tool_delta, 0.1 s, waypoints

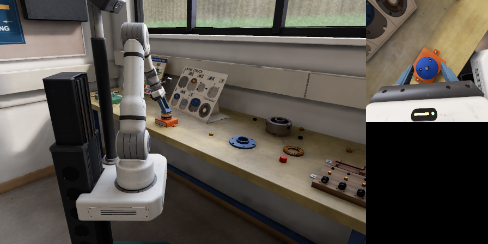R -93 412 1254, 39 92 -5, -11 0 -99, 70. Base. Camera 1357, 0 36 93, 100 -1 0

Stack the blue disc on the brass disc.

R500500499501500500503 B500500500
